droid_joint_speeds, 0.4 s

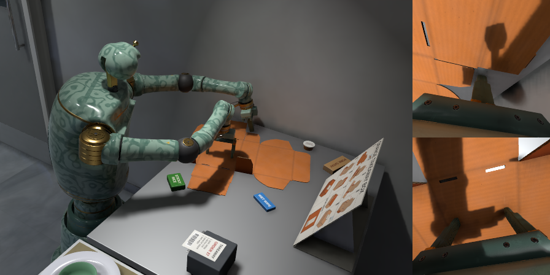R joints 96 -5 -78 63 118 -121 30, 553 67 15, 0 0 -100, -98 21 0, 99. L joints 94 34 -73 61 101 -94 41, 714 288 15, 30 -6 -95, 21 98 1, 0. Torso joints 211. Base. Camera 446 -1322 980, 3 84 -54, 100 1 6

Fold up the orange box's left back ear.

[-0.04, 0.00, 0.00, -0.01, -0.05, 0.03, -0.04, 0.09, 0.02, -0.04, -0.01, 0.03, 0.00, -0.03, 0.07, 1.00, 0.000, 0.000, 0.000, 0.000]
